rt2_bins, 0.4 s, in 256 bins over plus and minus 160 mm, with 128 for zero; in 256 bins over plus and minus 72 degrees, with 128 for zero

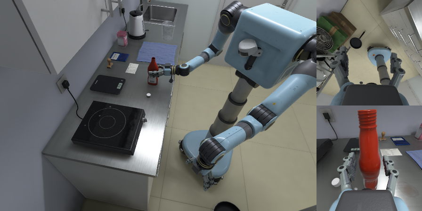R 384 -481 121, 69 -69 -20, -71 -70 0, 72. L 614 241 130, 0 0 -100, 0 -100 0, 104. Camera 948 358 916, -40 -52 -76, -82 57 5

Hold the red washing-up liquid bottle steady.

0 128 128 128 128 128 128 177 128 128 128 128 128 128 0
